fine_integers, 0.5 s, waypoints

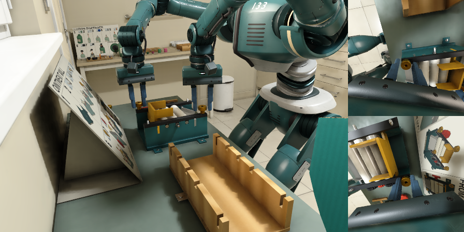R 494 -27 105, 0 0 -100, 100 1 0, 23. L 322 93 105, 0 0 -100, 93 -36 0, 33. Base. Camera 614 769 384, -26 -88 -38, -95 31 -6
49380,-2744,10455,-22070,-22295,4,2331,32194,9292,10516,25845,17809,21,3281,0,0,0

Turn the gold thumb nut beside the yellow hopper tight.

49505,-2621,10642,-20626,-23635,-27,3831,32186,9313,10459,26863,16236,14,0,-42,27,1
